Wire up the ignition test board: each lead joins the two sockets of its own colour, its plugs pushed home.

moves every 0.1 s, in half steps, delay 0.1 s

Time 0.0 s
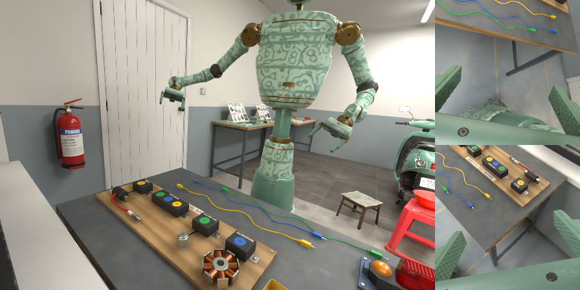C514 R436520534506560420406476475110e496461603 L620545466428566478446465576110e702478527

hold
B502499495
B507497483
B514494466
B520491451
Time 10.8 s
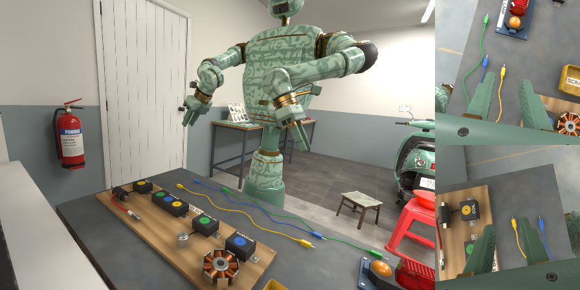C514 R470534456458585531560500580031e488469509 L566534384541585468440500420031e610464417

R501536502e497538500 L501534502e500538497
R501534502e496538498 L500534500e500538497
R501536502e497540497 L500538500e500538497
R501536502e497540497 L500536500e499538496
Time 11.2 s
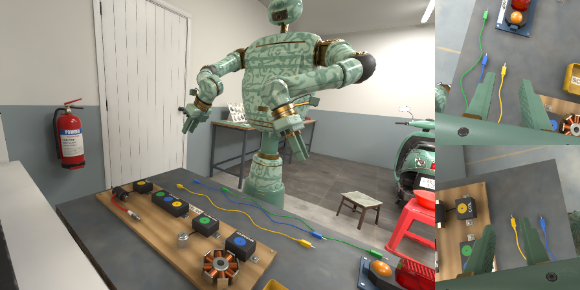C514 R471542456457585531560500580031e487477509 L566542384541585468440500420031e610472416

R500536500e496540498 L501536502e500538497
R500534500500500500500e496540498 L501534502e502538496
R500536503e496542498 L501536502e501540494
R500538503e496542498 L500536500e499540496
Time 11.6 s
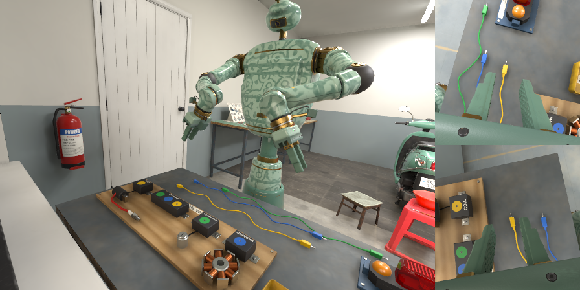C514 R471550456457585531560500580031e487486509 L566550384542585468440500420031e610480416

R500536500e496540498 L500536500e499538496
R500536500e495540497 L500536500e499538496
R501538502e493540498 L501538502e501540494
R501540502e493542498 L501538502e501540494
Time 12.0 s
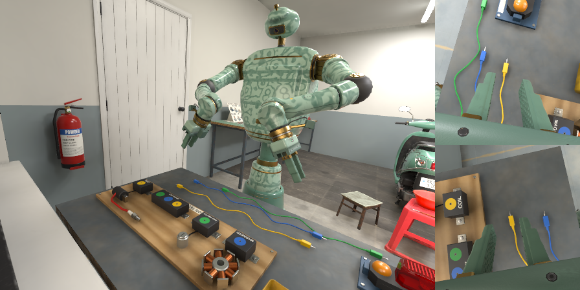C514 R471558456457585531560500580031e486494509 L566558384542585468440500420031e611488415

R500538500e493542498 L500538500e501540494
R500540500e493544498 L500540500e499542496
R501538502e493542498 L501540502e501542494
R501536502e493540498 L501536502e501540494
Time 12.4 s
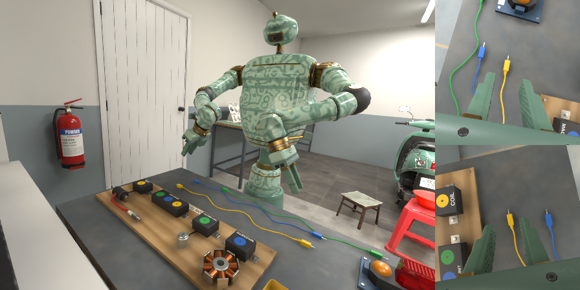C514 R470565456457585531560500580031e484503509 L566565384541585468440500420031e611497414

R498534501e492538496 L501534502e499538493
R498536501e492540496 L500536500e499538493
R500538500e492540496 L500538500e499540493
R501538502e490540498 L500538500e499540493
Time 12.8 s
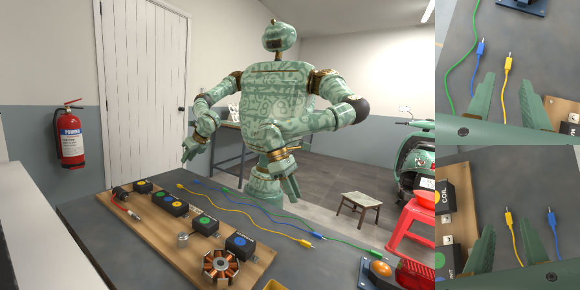C514 R470574456457585531560500580031e482512509 L566574384542585468440500420031e611505412

R501534502e489538496 L501536502e501538492
R501534502e489538496 L501534502e501538492
R500536500e489538496 L501536502e501538492
R500538500e489538496 L500538500e500538490
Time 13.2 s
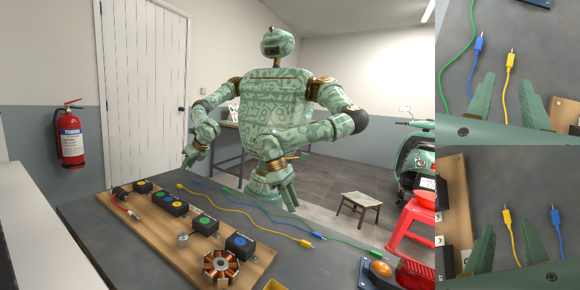C514 R471582456457585531560500580031e480520508 L566582384541585468440500420031e611513411

R500538500e488536495 L500536500e500538490
R501532502e485534494 L500532500e501536489
R501526502e481530495 L501526502e503534487
R498516501e485518494 L501518502e502524490
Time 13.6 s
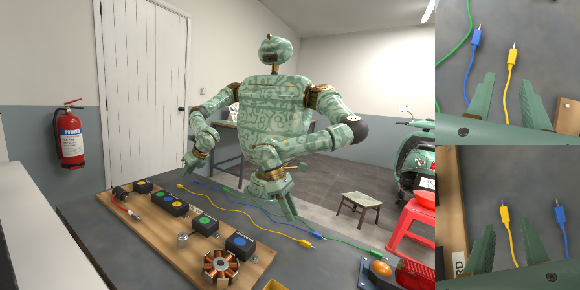C514 R471589456457585531560500580031e477528508 L566590384541585468440500420031e612521409

R498510501e492506496 L500508500e501512494
R501502502
hold
hold
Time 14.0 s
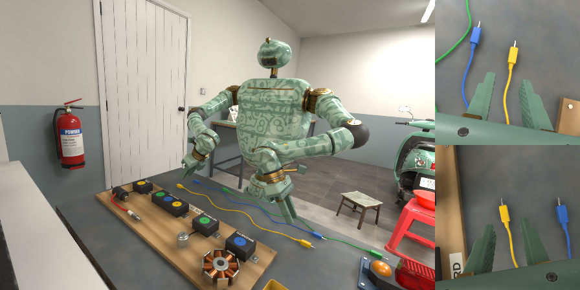C514 R471591456457585531560501580031e475530507 L566591384541585468440500420031e612524407

hold
hold
R487520506 L520520481
R474542509 L539540463500498500500
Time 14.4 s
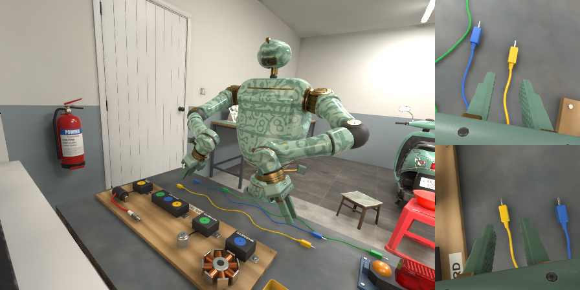C514 R470591456457585531560500580031e475530507 L566592384541585468440500420031e612524407

R469558513501500502500 L545558460
R475560513 L537560467499498498500
R483544511 L523544481
R491524505 L509522492
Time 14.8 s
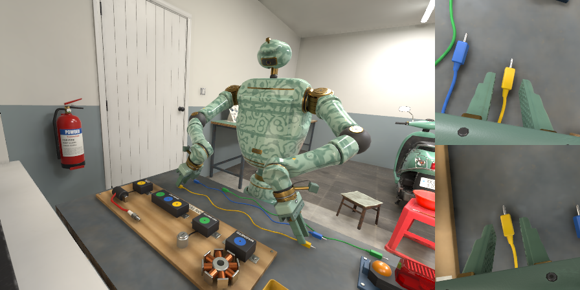C514 R464603458457584532560500580031e477535509 L574603376543585469441500419031e616529409

L503508500
R501502502
hold
R500500500500500500491 L501500502501500502491
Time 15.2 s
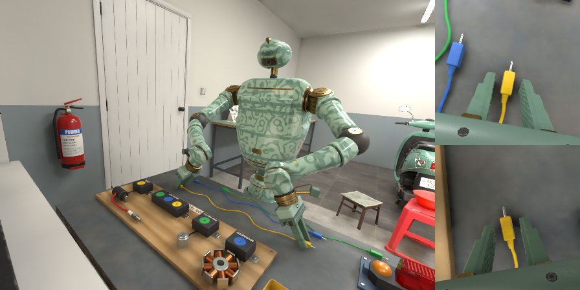C514 R464605459457584532560500580031e477537510 L575605376543585469441500419031e616531410

hold
hold
R501498502 L500500500
R501498502500500500478 L500500500500500500478
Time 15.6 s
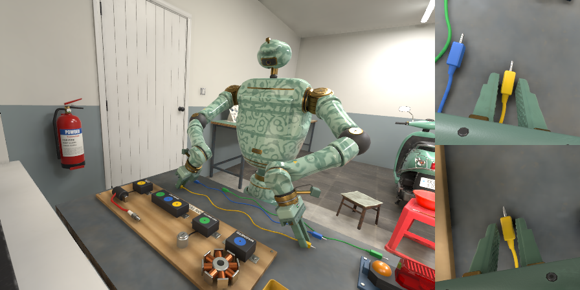C514 R464605459457584532560500580022e477537509 L575605376542585469441500419022e616530410

hold
hold
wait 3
R500482500 L500482503
R500462500497502500500 L497462503500498500500
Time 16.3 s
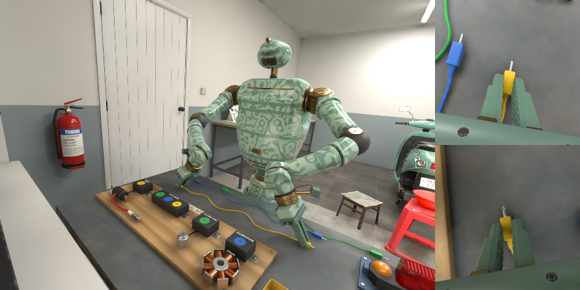C514 R464605459457584532560500580012e477537509 L575605376542585469441500419012e616530410

R497436500490510498500 L488436505499490508500
R496420501483518496500 L478420511498482517500
R492412499481524495500 L466414515499478521500
R490416498478528495500 L457418520499476524500
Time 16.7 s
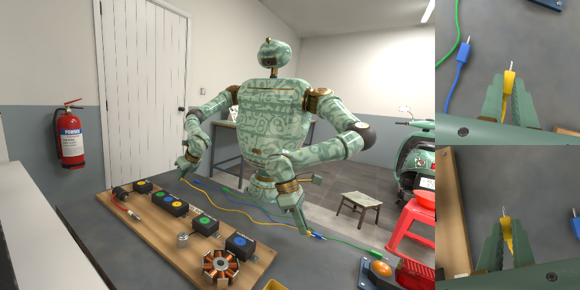C514 R463593458460587528564505576012e471531512 L572593377538588471446496416012e619525407

R486424496476528494500 L445426525499474524500
R483430496476528494500 L438430528499474524500
R481438495475528495500 L429438530499474524500
R478444495476526496500 L423444532499476524500
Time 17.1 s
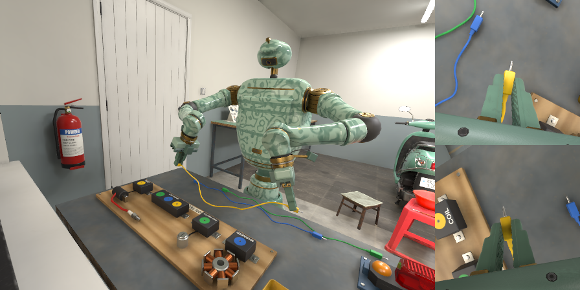C514 R461577458468593520578514560012e463522517 L561577382527593476464487408012e617517405

R475450495476526496500 L417450535499476524500
R472454492475526495500 L413454536498476525500
R471462493475526495500 L408462537498474525500
R470468491476528494500 L406470536499474524500
